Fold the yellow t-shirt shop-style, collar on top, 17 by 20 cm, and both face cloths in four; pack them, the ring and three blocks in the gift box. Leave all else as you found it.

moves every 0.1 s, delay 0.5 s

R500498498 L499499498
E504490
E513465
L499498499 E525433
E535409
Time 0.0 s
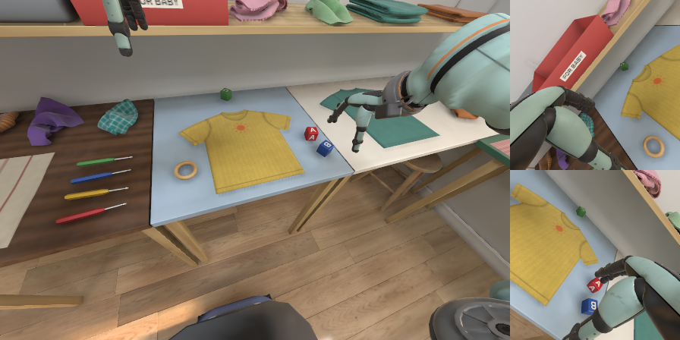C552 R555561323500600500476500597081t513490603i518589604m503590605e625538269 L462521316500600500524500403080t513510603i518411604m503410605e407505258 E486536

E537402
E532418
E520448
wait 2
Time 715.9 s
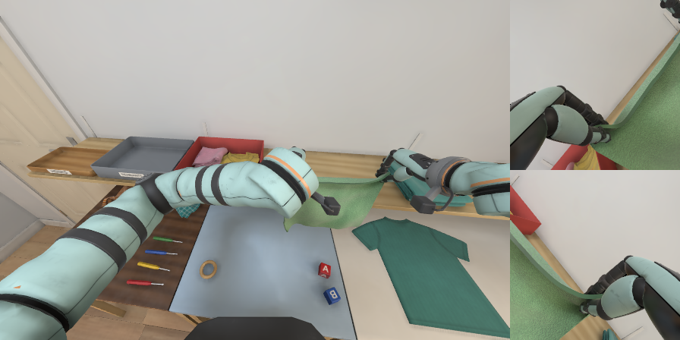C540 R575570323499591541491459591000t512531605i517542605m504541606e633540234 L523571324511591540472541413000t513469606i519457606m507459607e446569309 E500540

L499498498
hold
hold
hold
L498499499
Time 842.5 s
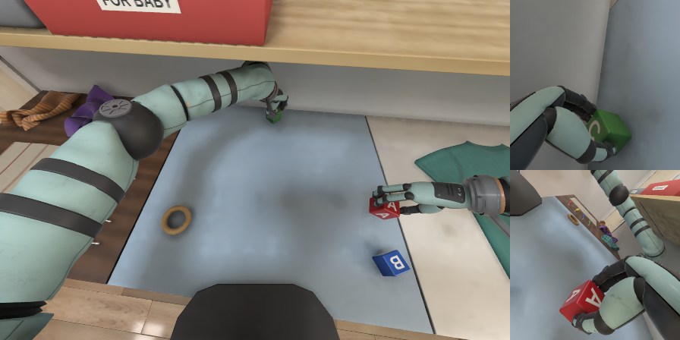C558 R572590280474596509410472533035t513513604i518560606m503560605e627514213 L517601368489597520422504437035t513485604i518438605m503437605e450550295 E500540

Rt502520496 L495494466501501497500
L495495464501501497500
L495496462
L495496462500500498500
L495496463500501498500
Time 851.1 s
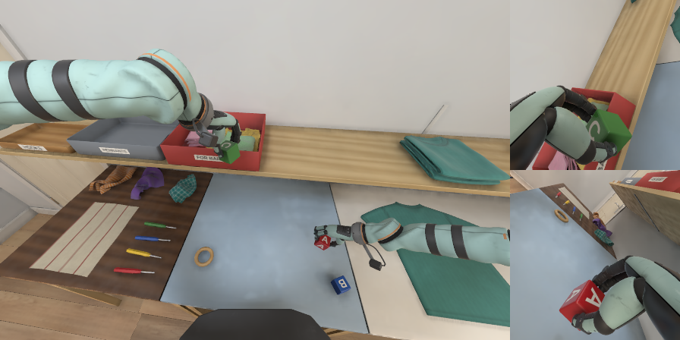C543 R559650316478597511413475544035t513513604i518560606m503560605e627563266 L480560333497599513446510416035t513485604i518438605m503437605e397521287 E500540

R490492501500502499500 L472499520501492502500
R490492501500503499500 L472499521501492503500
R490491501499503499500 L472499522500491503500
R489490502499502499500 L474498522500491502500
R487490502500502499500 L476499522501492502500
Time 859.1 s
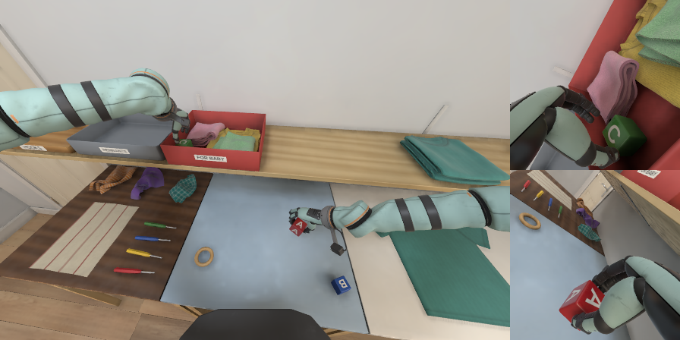C543 R536634321485598511422481559035t513512605i518560605m503560605e617552282 L440575368478597507488505401047t512491604i517431605m503431605e394532288 E500540

L500494497500500499500
hold
hold
hold
R495494499500501500500 L499496493t500505500i500495500m500495500
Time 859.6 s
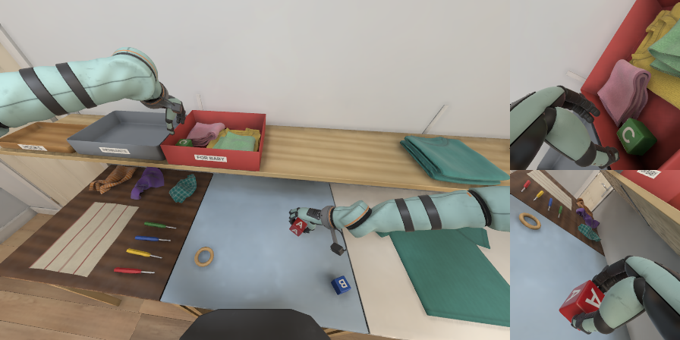C543 R537634321485598511422481559035t513512605i518560605m503560605e617552282 L440566366483598508488506401047t512491604i517431605m503431605e392528285 E500540

R489488500 L498492486501500499500t500510500i500489500m500489500
R481482501500502500500 L495489478501500498500t500515500i500484500m500484500
R475477502500503499500 L494489473501500497500t501515499i500487500m500484500
R473472502500504499500 L493490470501500496500t501511499
R472470503500504499500 L493492470501500496500i500496499
R473469503500504500500 L495496471501500497500
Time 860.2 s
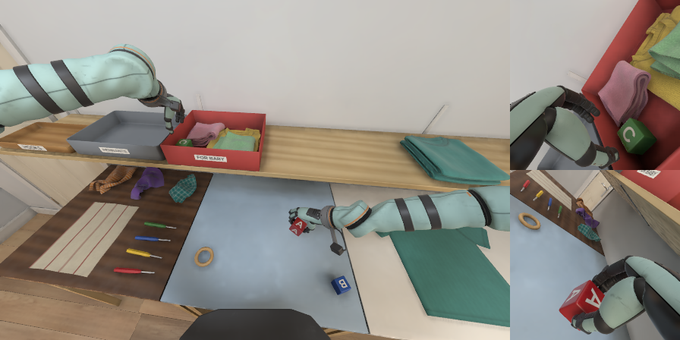C543 R536633321485598511422481560035t513512605i518560605m503560605e617552282 L439565365483598508488506401048t512491604i517430605m503430605e392528284 E500540

R474468502500504500500e479479514 L496500473500500497500i500498499
R475467503500504500500 L496504474499500497500m500499500
R476466503501504501500 L496508475498500497500
R477465503501505501500e480474507 L496512476498500498500
R478465502501505500500 L497515478498500498500e492502484
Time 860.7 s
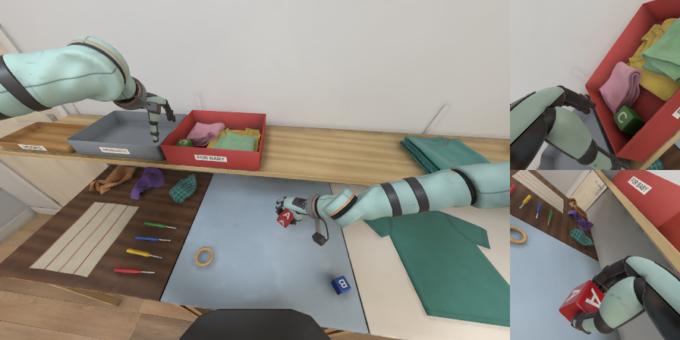C543 R522619323487598512426483565035t513512605i518560605m503560605e607543291 L437560350489599512488511401080t513510603i518413605m503411606e382525271 E500540

R478465503501504500500 L497517481499500497500
R478464503501504501500 L498518484499500497500
R478465503501504501500 L500524487498500498500
R478464504501505501500 L502528490498500499500
R478464505501505501500 L503534491498500499500
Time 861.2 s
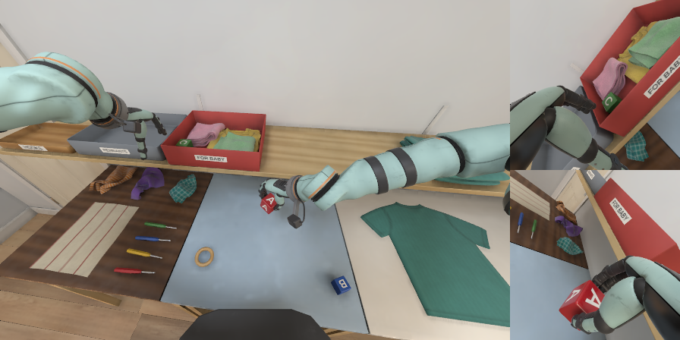C543 R508601325487598513432482571035t513512605i518560605m503560605e595528296 L435565337494599511489510401080t513510603i517414605m503410606e376526261 E500540

R479465505501505501500 L504539492498500499500
R479466505502505501500 L505542492498500498500
R480470506502505501500 L506542492
R481475507501505501500e477484496 L507541491499500499500
R482479508502505501500 L508539490
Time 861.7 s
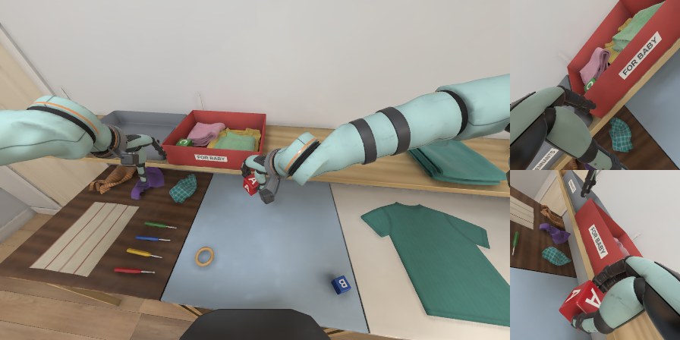C543 R496583328488598516439480576035t513512605i518560605m503560605e583515296 L434579330498600508489508401080t513510603i517415605m503410606e374530258 E500540

R483482509502505501500 L510537488499500500500
R485484510502506501500 L512536487
R486485512502506501500 L513535487499500500500
R485487514502506502500 L513535486e508524516
R485489515502506502500 L513535486499500501500
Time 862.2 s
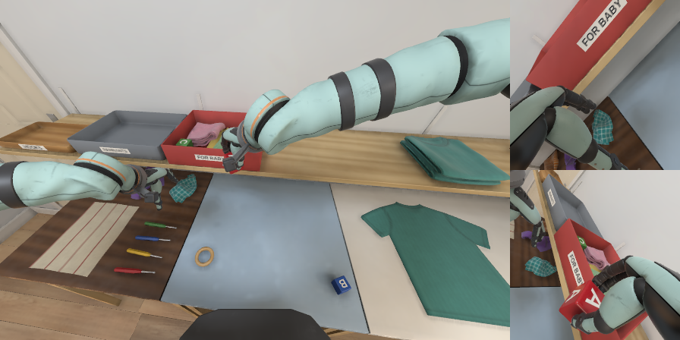C543 R484567332488597519446478581035t513512605i518560605m503560605e571506294 L437603326501600505490505401080t513510603i517415605m503410606e374539263 E500540

R484492517502506501500 L513534486
R482496519501506500500 L512534487499500500500
R480499521500507500500 L511533488499500500500
R479503524499509500500 L509532488499500500500
R478507528498509500500 L509531488
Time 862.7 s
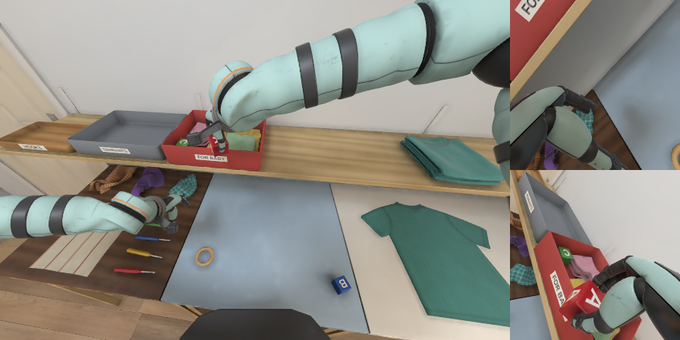C543 R475560339488597523456474586035t513512605i518560605m503560605e560504294 L443623319500600503490503401080t513510603i517415605m503410606e377552271 E500540

R478509529498508500500 L509528489499500500500e508522504
R480511528499508499500 L508525490e508518504
R484509522500506499500 L506519492
R489507515500504500500 L504512494
R496503507 L503505496
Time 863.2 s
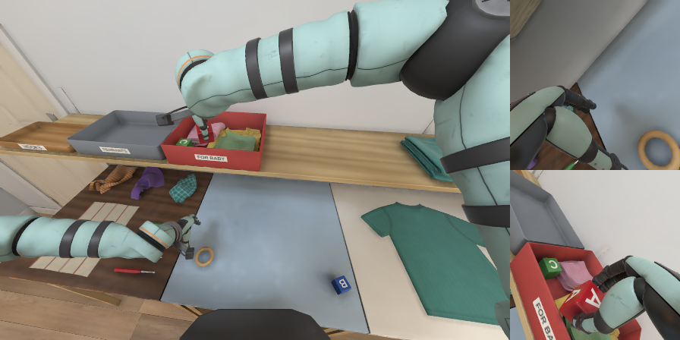C543 R463560352492597523469476592035t513512605i518560605m503560605e542511296 L449643313500600501490501401080t513510603i517415605m503410606e381569274 E500540

R500500501501501501500 L502500498
hold
hold
hold
hold
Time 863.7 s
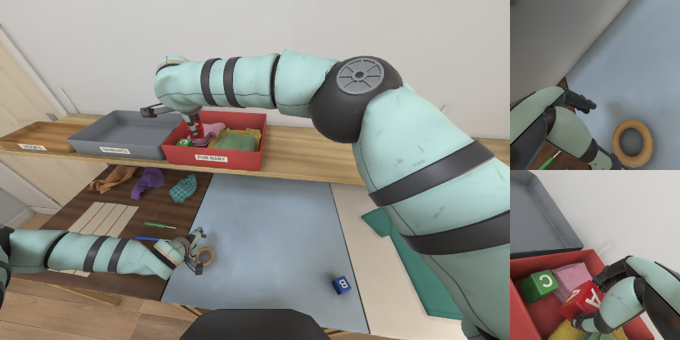C543 R454565364496598520479480596035t513512605i518560605m503560605e527523296 L452654309500600500490500401080t513510603i517415605m503410606e384576275 E500540

R502499498 L501499500
R503498497 L502498500
hold
hold
L501499499
hold
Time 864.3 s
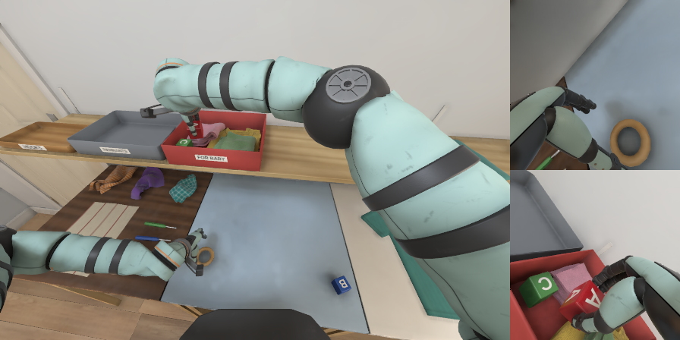C543 R454565364496598521480479596035t513512605i518560605m503560605e527523296 L452654309500600500490500401080t513510603i517415605m503410606e384576275 E500540

R501500499 L501500499
R500501501499500500500 L501503500
R499503502498500501500 L501506500
R498506503497500501500 L500510501
R497508504497500501500 L500512501500501500500
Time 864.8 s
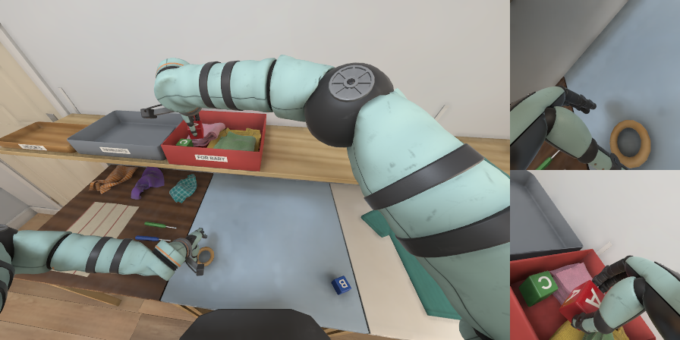C543 R454565364495598521480479596035t513512605i518560605m503560605e527522296 L452654309500600500490500401080t513510603i517415605m503410606e384577275 E500540

R497509504497500502500 L501513501
R498511503497500502500 L501514500
R499512502497500501500 L501514500
R500512501498500501500 L501512500
R500512500498500501500e495516501 L501512499e505505502
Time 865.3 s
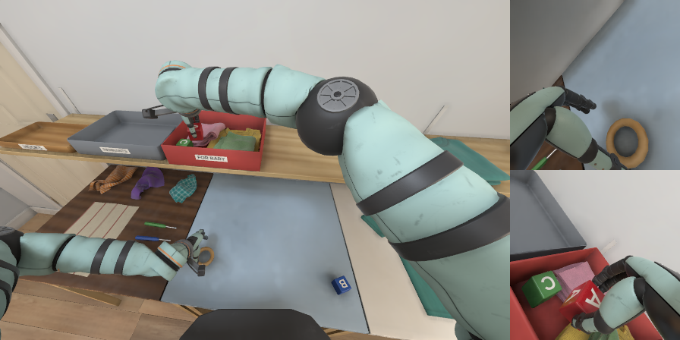C543 R453569366495599516480483596035t513512605i518560605m503560605e524527296 L452659310500600500489500401080t513510603i517415605m503410606e385579275 E500540

R501513499499500500500e496517501 L501512498e505505502
R501513499499500500500e496515500 L501510500e504506501
R501511499e496513500 L500508499e502506500
R502508499499500500500 L500505499e502504500
R502504498 L501502499e502502500
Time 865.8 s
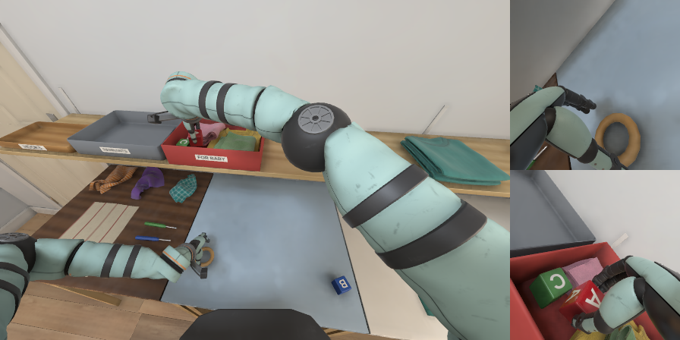C543 R451576368492599511480488597035t513512605i518560605m503560605e521535297 L452668310500600500489500401080t513510603i517415605m503410606e387584275 E500540

L501500499e501501500
hold
hold
hold
hold
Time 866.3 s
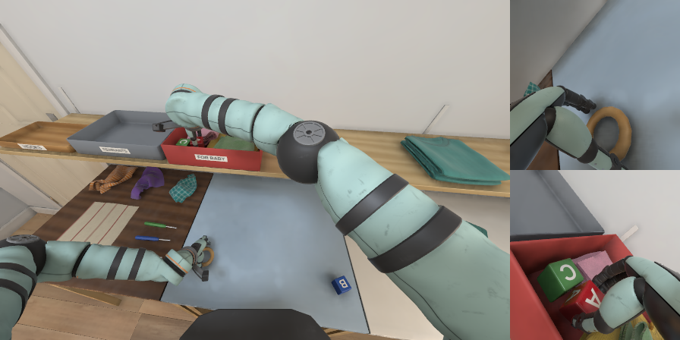C543 R451582368493599509480490598035t513512605i518560605m503560605e520540297 L452672310500600500489500401080t513510603i517415605m503410606e389586275 E500540

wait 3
R503499497
R503500497
R502501498
R502501498
R502501498
R502502498
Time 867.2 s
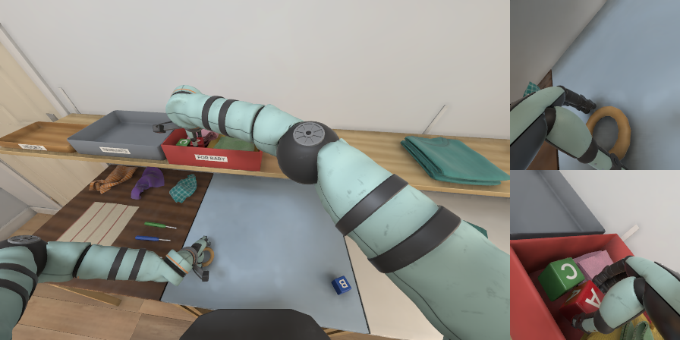C543 R451582368493599509480490597035t513512605i518560605m503560605e520540297 L452672310500600500489500401080t513510603i517415605m503410606e389587275 E500540

R501502498
R502501498
R502502498
R501503498
R502498499
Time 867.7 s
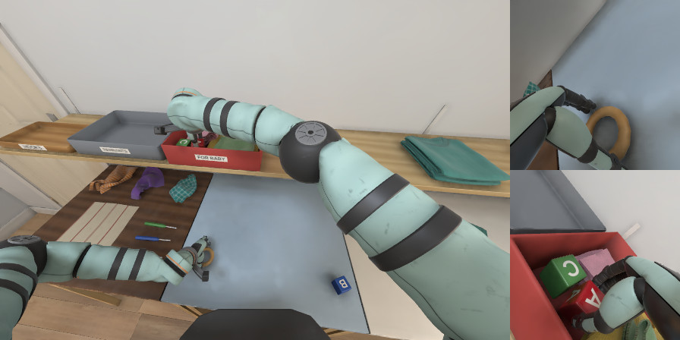C543 R451584368493599509480490597035t513512605i518560605m503560605e521540298 L452672310500600500489500401080t513510603i517415605m503410606e389587275 E500540

R501498499
hold
hold
hold
hold
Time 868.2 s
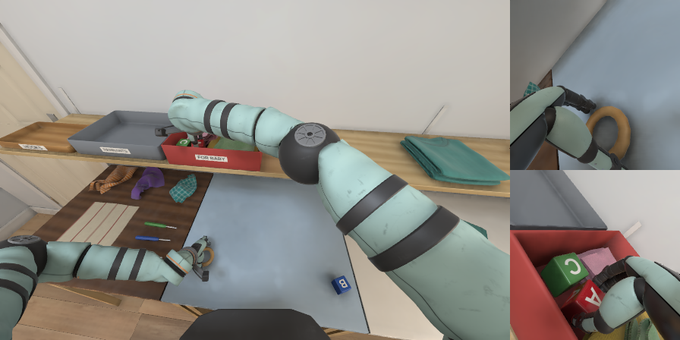C543 R451585368493599509480490598035t513513605i518560605m503560605e521540298 L452672310500600500489500401080t513510603i517415605m503410606e389587275 E500540

Rt500517497i500491498m500494498 L501499499t500498501i501500500m500502500
Rt500506499i500496499m500498499 L501500499t500496501i500503500m500505500
Rt500499500i500501500m500501500 Lt500495501i500503500
Rt500499500i500501500m500501500 Lt500495501i500501500m500504500
Rt500499500i500502500m500502500 Li500498499m500504500
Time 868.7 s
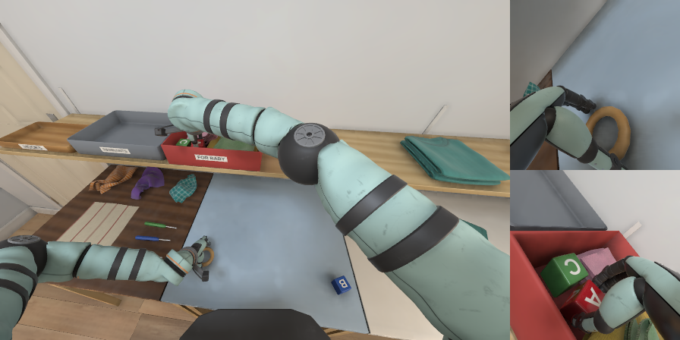C543 R451584368493599509480490598035t514513605i518560605m503560605e521540298 L452672310500600500489500401080t513510603i517415605m503410606e388587275 E500540

Rt500498500i500502500m500502500 Lt500497500i500497498m500504499
Rt500495500i500506500m500506500 Lt500502500i500492498m500504500
Rt500497500i500506500m500506500 Lm500505500
R502498498t499500500 Lm500505500
Lm500505500
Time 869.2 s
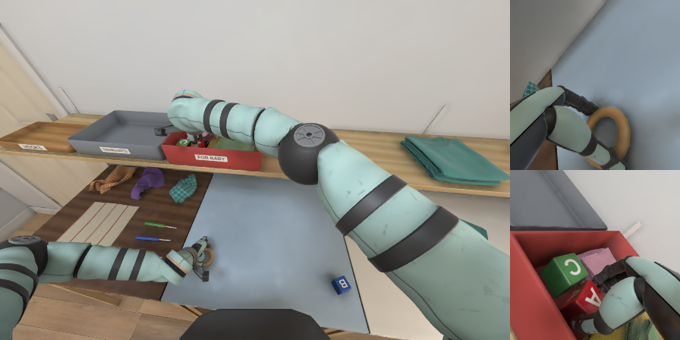C543 R451585368493599509480490598038t513511605i518562605m503561605e521540298 L452672310500600500489500401075t513506604i517421607m503415606e389587275 E500540

Rt500502500 Lm500505500
Lm500505500
Rt500501500 Lt500499500m501500500
Lt500492502i500504501m500501500
Lt500484503i500508502m500503500
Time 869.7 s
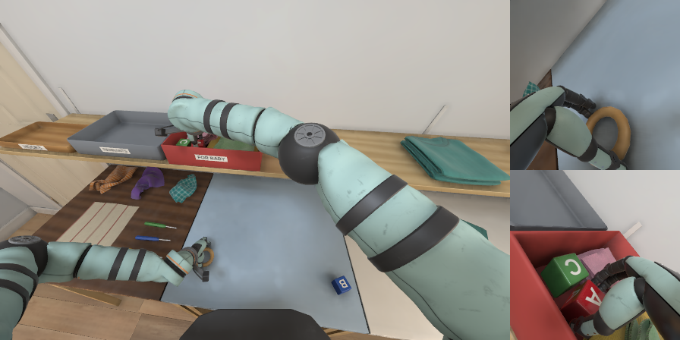C543 R451585368493599509480490597048t513508605i518568605m503568605e521540298 L452672310500600500489500401076t513507604i518413605m503423605e389587275 E500540

Lt500481503i500511503m500506500
R502498498 Lt500484502m500507499
R502495498501500500500 Lt499487501m500510499
R502490498 Lm500511499
R502485498
R502482497501499500500
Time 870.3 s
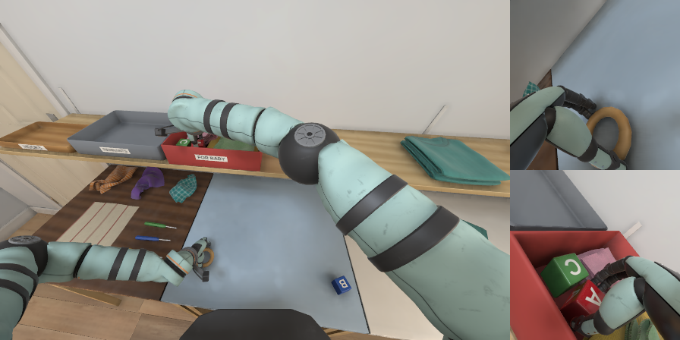C543 R451585368493599509480490597046t513510605i518568605m503568605e521540298 L452672310500600500489500401070t513504605i517418606m503423605e389587275 E500540

R502480496502499500500
R503479496503500500500
R505479494503499500500
R505479491504498500500
R507480491504498499500
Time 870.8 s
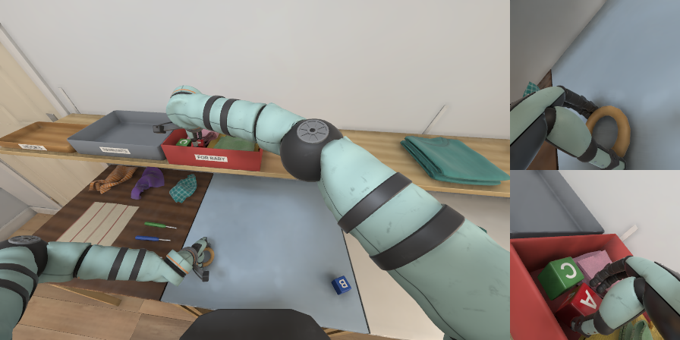C543 R451580368493599510480489597046t513510605i518568605m503568605e522537298 L452672310500600500489500401068t513503605i518421607m503423605e389587275 E500540

R508483490504499499500
R507487491503499500500
R505491493502499500500
R503494496
hold
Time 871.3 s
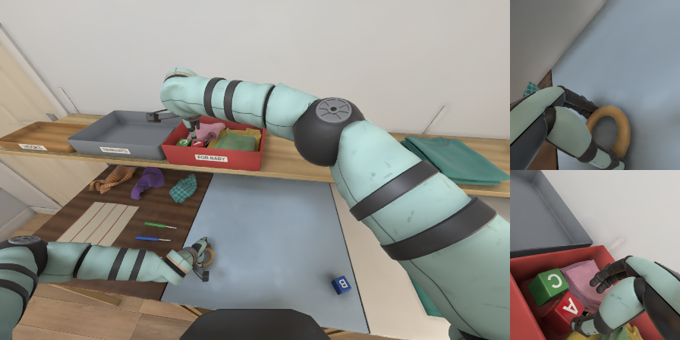C543 R453570365493598516478483596046t513510605i518569605m503568605e528529299 L452672310500600500489500401068t513503605i518421607m503423605e389587275 E500540

hold
hold
hold
R505496494t500497500i500503500m501503501
R509493489501499500500t500492500i500508500m501508501e511488500
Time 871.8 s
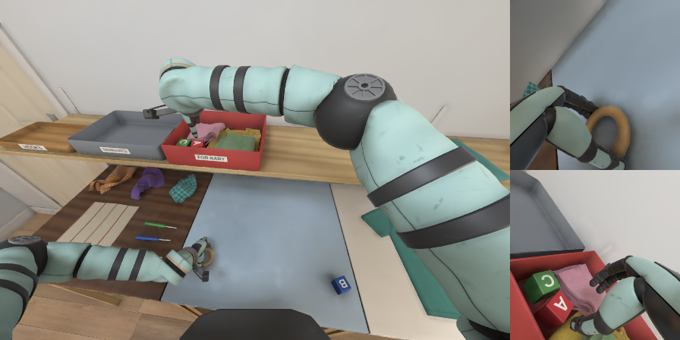C543 R455565362493598520476479595046t513510605i518569605m503568605e532525300 L452672310500600500489500401068t513503605i518421607m503423605e388587275 E500540

R513491484m500508500 L500497499
R517490479501498500500 L500496499
R520490476501497499500 L501494500
R522492475501497499500 L501493500
R522494475 L501493499
R522497476500498500500 L501493499
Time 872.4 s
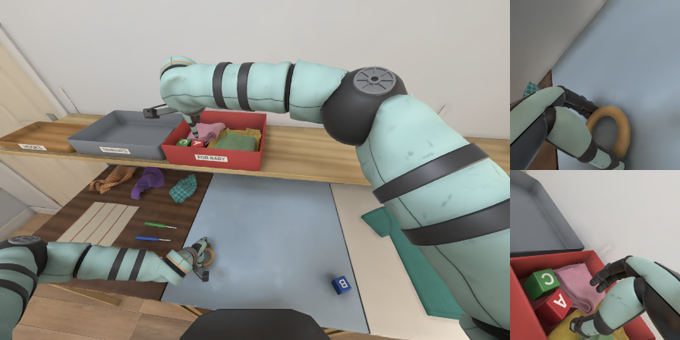C543 R457563360493598521475478594055t513505605i518573605m504573606e537521299 L452672310500600500489500401068t513503605i518421607m503423605e388587274 E500540

R522499476499497499500 L500492500
R523502477498497499500 L500491500t498487501m501510499
R523505478497497499500 L501491499
R523509479497497499500 L501490499
R522511480498498499500 L500489500
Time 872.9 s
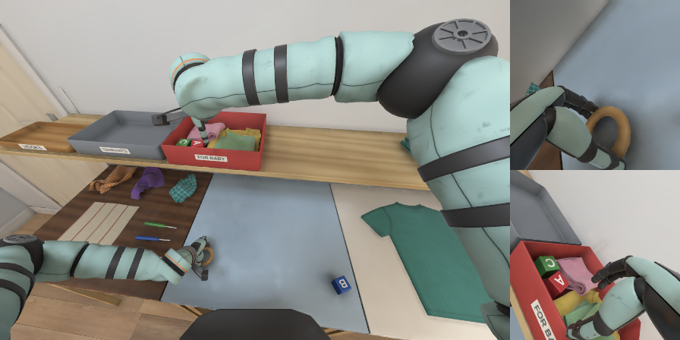C543 R467560347492597523471476593062t513502605i518576605m503577605e552512299 L452670310500600500489500401068t513503605i518421607m503423605e387585275 E500540

R520512482498498499500 L500489500
R516510486498498499500 L501492500
R511507490 L501494500
R506504495499499499500
Lt500486502i499504500
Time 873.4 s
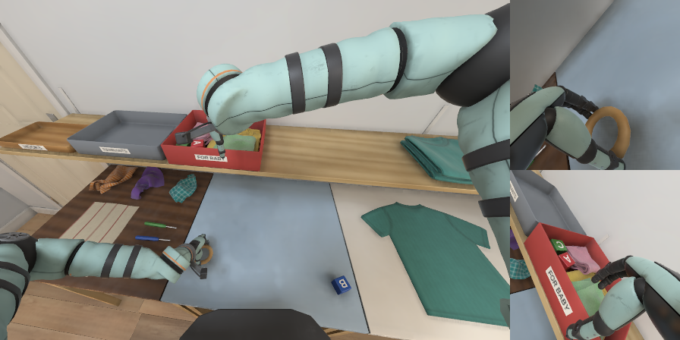C543 R479564336492598520466478592062t513502605i518576605m503577605e565510298 L452665310500600500489500401068t512503605i518422607m503423605e386582275 E500540

hold
hold
hold
L501498499
hold
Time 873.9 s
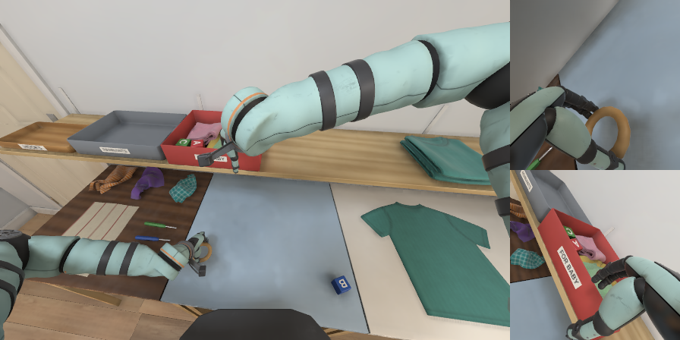C543 R485568331493598518463481591062t513502605i518576605m503577605e570511297 L451663311500600500489500401068t512503605i518422607m503423605e385581275 E500540

L501498498
L501498498t501486502
L501498499
hold
hold
R504502497 L500492500e500493504
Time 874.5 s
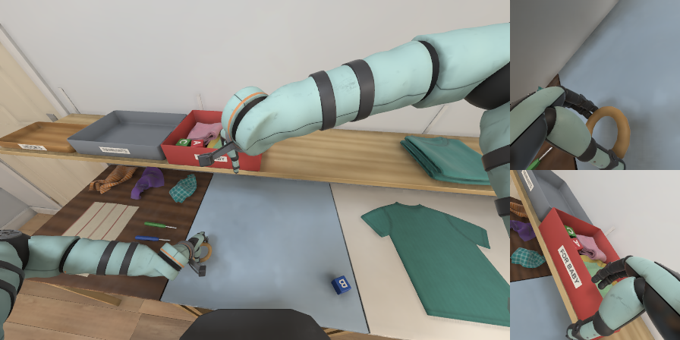C543 R485568331493598518463481591062t513502605i518576605m503577605e570511297 L452663311500600500489500401068t512503605i517422607m503423605e385581275 E500540

R508507496 L499485501
R512513495499500500500 L498478503
R515518494499499500500 L498471504
R517520494 L497466505
R518522493499499500500 L496464505500499500500
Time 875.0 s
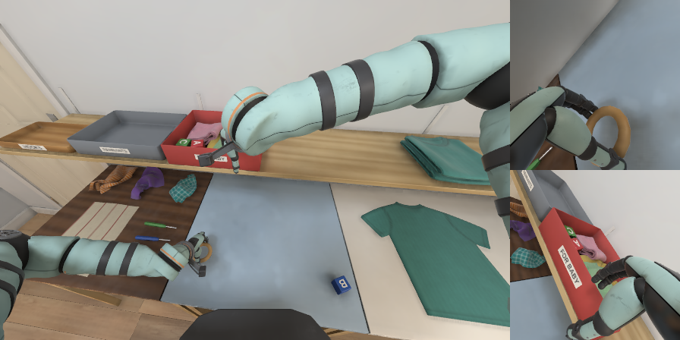C543 R486569330493598518463481591062t513502605i518576605m503577605e570511297 L452661311500600500489500401068t513503605i517422607m503423605e385580275 E500540

R519523493498499499500 L495464505e494473500
R519524494499499499500 L495464507501500501500e494471500
R519525495499499500500 L495464507
R520525495 L494465507t499487501i500504501
R520525495499499499500e514517501 L492465508501500500500
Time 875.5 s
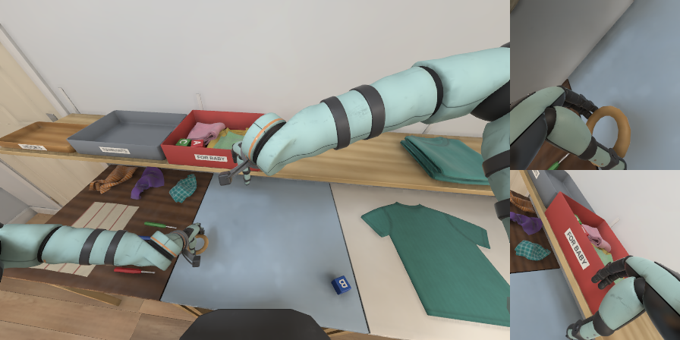C543 R493579328493598516462482591062t513502605i518576605m503577605e577517299 L449646313500600500490500401068t513503605i517422607m503423605e381569275 E500540

R519526495499500499500e513517501 L491465509
R519526495e513517500 L489465510501500500500
R520527496499500500500e514521499 L488466510
R520527497498500499500 L488466510501500500500
R520526496 L489466510
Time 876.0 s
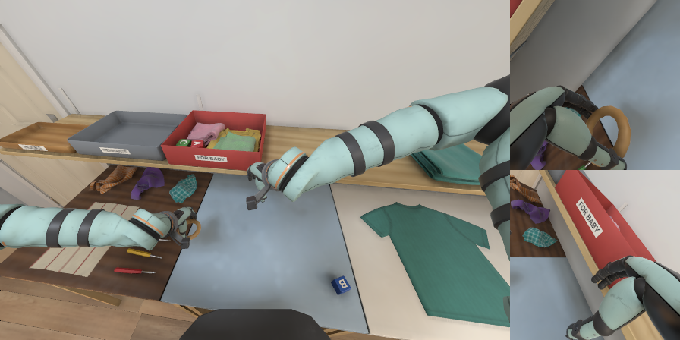C543 R504594326494599514460484590062t513502605i518576605m503577605e585526300 L445628318500600502490502401068t513503605i517422607m503423605e377554272 E500540

R521527495 L492467509501500500500
R522526495499500500500 L494466509
R523525495 L495465507501500500500
R523525494500501499500e515516493 L496464505502500500500
R524525492 L497463504
